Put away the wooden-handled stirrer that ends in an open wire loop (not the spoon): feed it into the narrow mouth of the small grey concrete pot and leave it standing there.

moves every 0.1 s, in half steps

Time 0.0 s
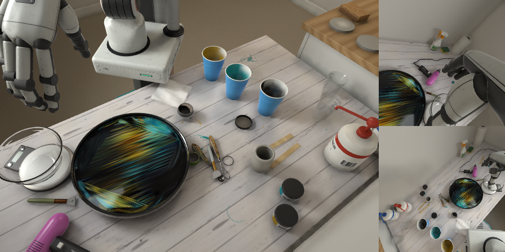C553 R439595355500600500481500402136t521485675i530648677m506649678r482650673l460647646e444528492

R498500501
Ri499500500m500497500
Ri497500500m500473498r500485502l500497502
Ri494500500m501438479r501441491l502469509
Ri493500499m502425446r502417458l509424494
Rm503447440r503432425l510415454
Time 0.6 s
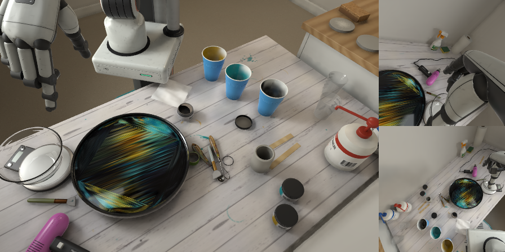C553 R439595355500600500481500402103t521484675i523645677m507572638r484571644l467585649e444528492

Rm502479459r502471436l506448436
Rr501495468l501487452
Rm500499491l500502483
Ri500501500r501500497l501502492
R508502503t500506501i500496500
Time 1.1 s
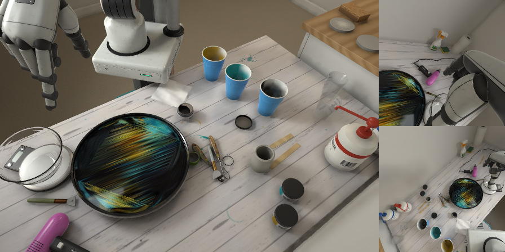C553 R439595355500600500481500402097t521485675i522643678m509562606r486557594l470555587e444528492

R522510507t500511501i500490500
R535520511500502500500t500514501i500488500m500500499
R545526512500504500500t500513500i500489500
R558534515503508501500t500512500i500488500
R570540517504512500500t500512500i500488500
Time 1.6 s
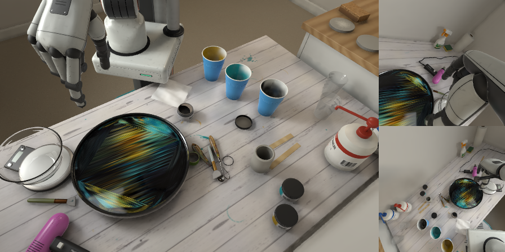C553 R452602358500600501476501403066t522505677i522623678m509562605r486557594l470556585e441529493

R577546518506514499500t500513500i500489500
R580546519506516499500t500511500i500488494
R580548519507518501500t500509498i500488487
R578548520505518502500t500509493i501488480
R577552518504518500500t500510484i501490485
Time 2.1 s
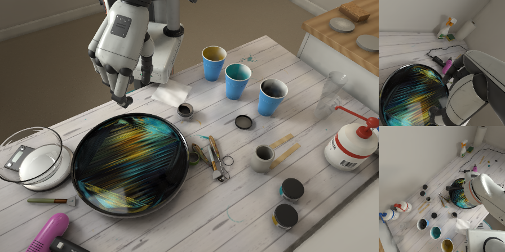C553 R473615364499600505460504408037t522524672i523602660m509562605r486557594l470556585e439527485

R577552518506518499500t501508485i502491492
R576552519506520499500i501497499
R576552519504522500500t501505493i500497500
R576556519503522501500
R573556518503522501500
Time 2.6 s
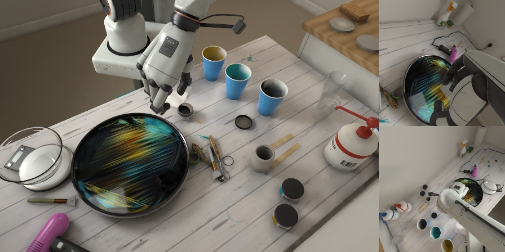C553 R495630369499600509442506419024t523533655i524596657m509562605r486557594l470556585e447527469

R571558519500524500500t500503499
R569558520500524500500
R569562520497526499500
R564562518495528498500t501501500
R559564518492530497500t501503499i501497499m500500499r499500499l500500499
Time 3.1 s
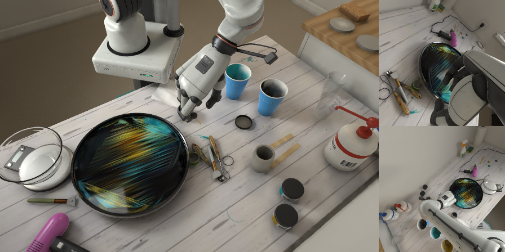C553 R512646373499600506425504434022t523535655i524595657m509562605r486557594l470556585e465532455

R557566518489532497500t501503500i500499500m500500501r499500500l501500500
R549562515486532496500t500502499i500498499m500501500l500500499
R540562515486532494500t500501500i500501500m500500501l500500501
R527556513486530494500i500501500
R519550510486528494500l501500500
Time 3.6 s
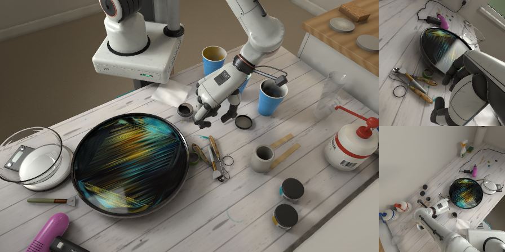C553 R526665377502600491407499463018t524539654i524595656m509561606r485557594l469556585e482541447

R511544508487524493500
R505540504489520492500
R501534502493514495500
R496528502496506497500
R496518502
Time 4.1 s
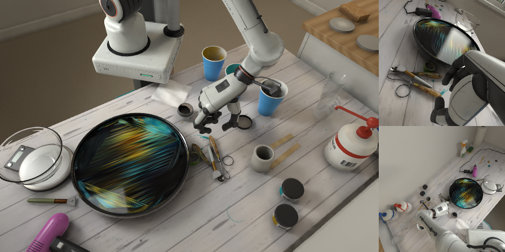C553 R527674377504598483403500476018t524539654i524595656m509561606r485557594l470556585e489546445

R496508502
hold
hold
hold
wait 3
R498496501
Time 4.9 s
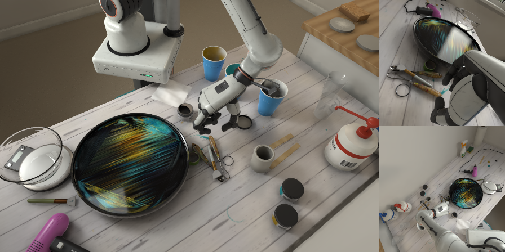C553 R527675377504598483403500476018t524539654i524595656m509561606r485557594l470556585e489546444

hold
hold
R496500500
R494506497
R489514492
R486522491
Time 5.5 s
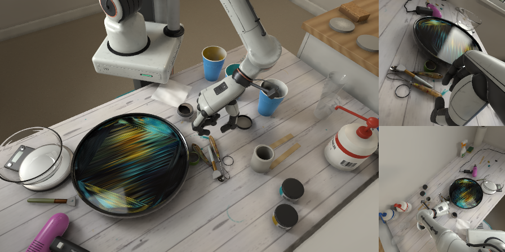C553 R526676376504598483403500476018t524539654i524595656m509561606r485557594l470556585e489546444

R486528491
R488532495
R492532497
R496528500
R498522501
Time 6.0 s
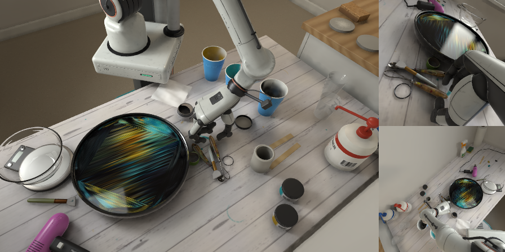C553 R523685375504598483403500476018t524539654i524595656m509561606r485557594l470556585e492550440

R498516501
R500510500
hold
hold
Rt500502500i500498500
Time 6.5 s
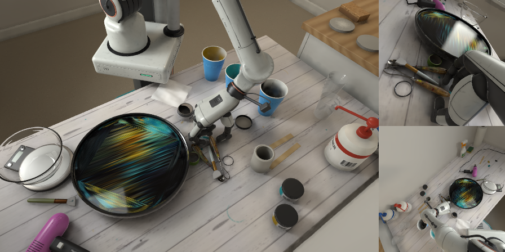C553 R524687375504598483403500476018t524539654i524595656m509561606r485557594l470556585e493551440

Rt500504500i500495500
hold
Rt500503501i500496501
Ri500496501
Ri500495500
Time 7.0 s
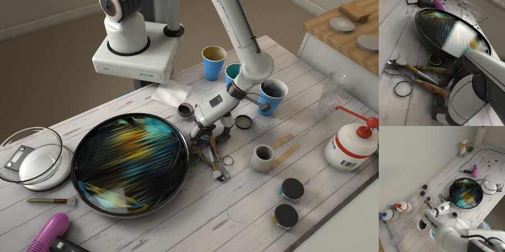C553 R524687375504598483403500476010t524544655i525589657m509561605r485557594l470556585e493551440

Rt500502500i500495500
Rt500503500i500495500
Rt500503500i500495500
Rt500503500i500495500
Rt500503500i500495500
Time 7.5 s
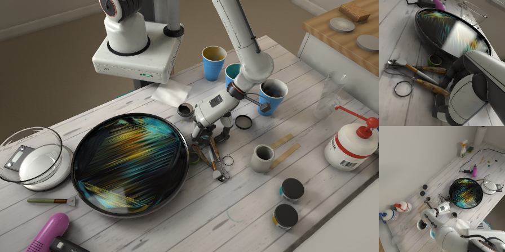C553 R524687375504598483403500476004t524547654i525583657m509561605r485557594l470556585e493551440

Rt500499500i500499500
Rt501505498i501494497m500501498r500501498l500500498
Rt501512495i502489494m500500495r500500496l500500496
Rt502516493i503485492r500500496l501500496
Rt502513494i503488493m500500495r500500496l501501496
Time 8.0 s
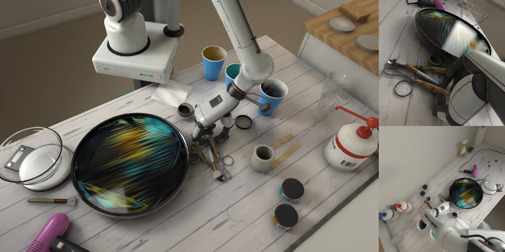C553 R524688375504598483403500476001t524549653i526580656m509561601r486557589l470556581e493551440

Rt501510497i502490496m500500495r500501496l501501496
Rt501507498i501493497m500500496r500501496
Rm500500496r500501496l501501497
R498498501t501510496i501490495m500500496r500501496l500501497
R498484501t502512495i502488494m500500496r500501496l500501497
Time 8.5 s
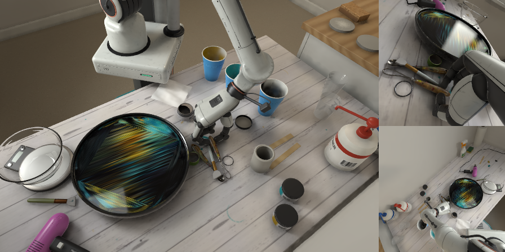C553 R524687375504598483403500476001t524549654i526581656m509562594r486558584l470558576e493551440

R498464501t502511495i502489494m500501496r500501497l500501497
R496442500503494505500t501507498i501493497m500501497r500501497l500501497
R492432497507486510500t501508497m500502498r499502498l500501498
R492426493510480515500
R490422489513476520500t502510496i502490495m500501499r499502499
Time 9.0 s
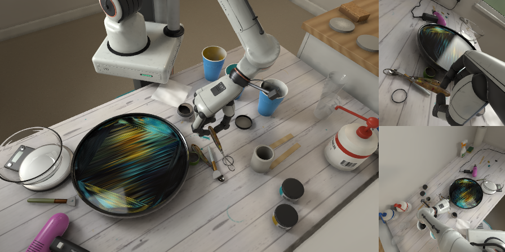C553 R522670374497599489407494464002t524549654i526581657m509564589r486560579l469559572e487545444

R491424487514474522500t502512495i502489494
R495430487514474522500t502513494i503487493
R500436487514474522500t502515493i503486492
R505436484514472522500t502516492i503485491
R508444485512472523500
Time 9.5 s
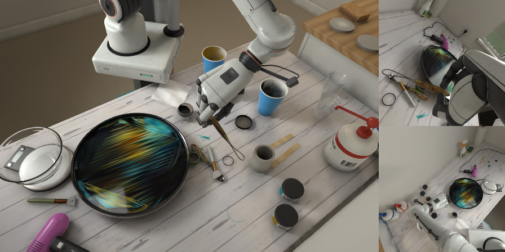C553 R521652371479598500422483440002t524549654i526580656m509564589r485561579l469559572e484542446

R510448485511474521500
R514454484513474520500i503485492
R517456480514472522500
R519460481514472522500
R521462480513472520500
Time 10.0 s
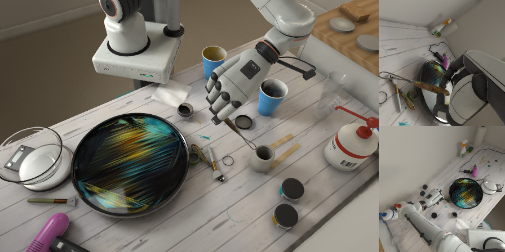C553 R524639366459591504444479420001t524549654i528580656m509564589r485561579l469559572e486544445

R523468479513472520500
R525472478514472522500
R527476479513474520500
R529482478512474519500
R529484478513472520500
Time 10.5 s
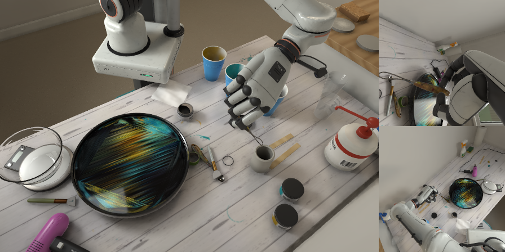C553 R531632359441580503471482406001t524549654i528580656m509564589r485561579l469559572e492548443

R529486478513472520500
R529488478512472519500
R526492477512474519500
R523496479510478515500t504516493
R520500483508480511500
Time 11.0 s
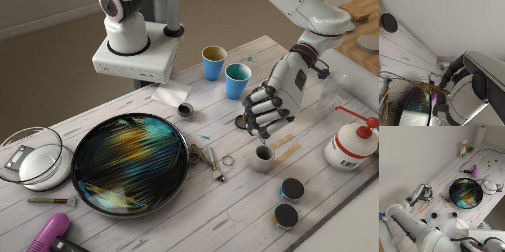C553 R538630353428569497495490401001t524549654i528580656m509564589r485561579l469559572e498554441

R514500488505486509500
R508504494503490505500
R504502498t503514494i500486493
Rt503512495i500489494
Rt502508497i500492496m500500499r500501499
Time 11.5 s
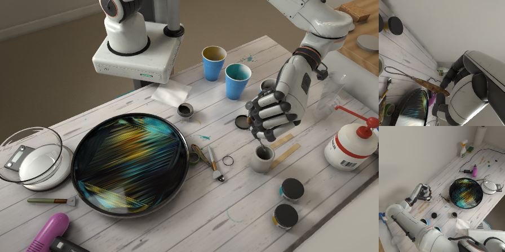C553 R540630351425566493503493400002t526549654i526580656m509564589r485561579l469559572e499556440

Rt502507497i501494497
R498500501r500501500
R501506502502500499500m500500501
R505516504
R505522504502498499500
